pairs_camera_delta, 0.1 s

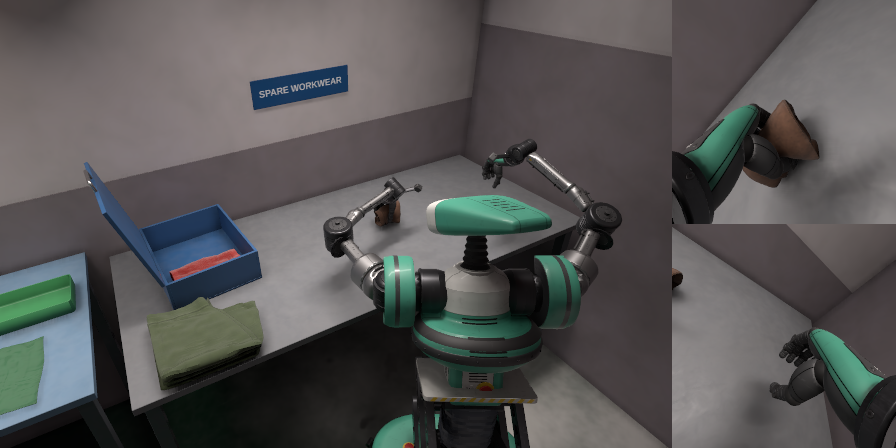R 586 -164 1666, 0 76 65, -26 -63 73, 43, tips 15 18 124, 21 76 125, 4 76 125, -12 76 122, -28 78 109. L 213 -30 1806, 3 82 56, 23 54 -81, 23, tips 16 -23 124, 21 -62 125, 4 -61 125, -13 -55 122, -27 -56 109. Base. Camera 1003, -4 -84 -55

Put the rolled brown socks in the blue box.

R: position x=+0 y=+0 z=+0 thumb thumb_x=+0 thumb_y=+0 thumb_z=+0 index index_x=+0 index_y=+0 index_z=+0 middle middle_x=+0 middle_y=+1 middle_z=+0 ring ring_x=-1 ring_y=+0 ring_z=+0 little little_x=+0 little_y=-1 little_z=+0 | L: position x=-1 y=-8 z=-6 grip=-3 thumb thumb_x=-1 thumb_y=-2 thumb_z=+0 index index_x=+0 index_y=+2 index_z=+0 middle middle_x=+0 middle_y=+1 middle_z=-1 ring ring_x=+0 ring_y=+1 ring_z=+0 little little_x=+0 little_y=+0 little_z=+0 | base forward=+0 left=+0 turn_left=+0.0
